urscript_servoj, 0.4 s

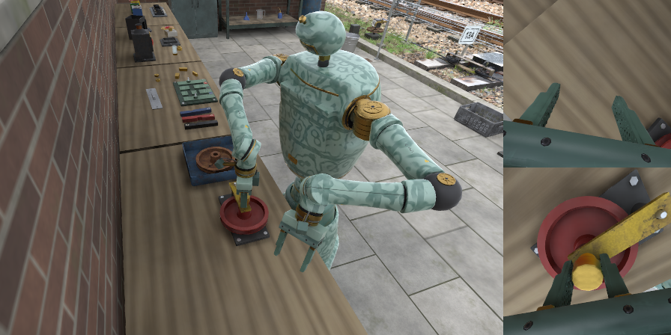R joints 109 -16 -115 65 -92 83 85, 462 127 106, 1 0 -100, -56 -83 0, 35. L joints 86 78 -84 120 -145 89 41, 482 406 133, 41 16 -90, 36 -93 0, 72. Torso joints 304. Base. Camera 855 755 842, -43 -65 -63, -85 53 4
servoj([1.9040, -0.2800, -2.0092, 1.1377, -1.6052, 1.4435, 1.4905]) # right
rq_move(174) # right
servoj([1.4939, 1.3663, -1.4639, 2.0928, -2.5392, 1.5493, 0.7193]) # left
rq_move(89) # left
set_torso([0.304])
set_base([0.000, 0.000, 0.0000])

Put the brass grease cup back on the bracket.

servoj([1.8941, -0.2800, -2.0039, 1.1373, -1.6122, 1.4524, 2.3899]) # right
rq_move(197) # right
set_base([0.000, 0.000, 0.0004])
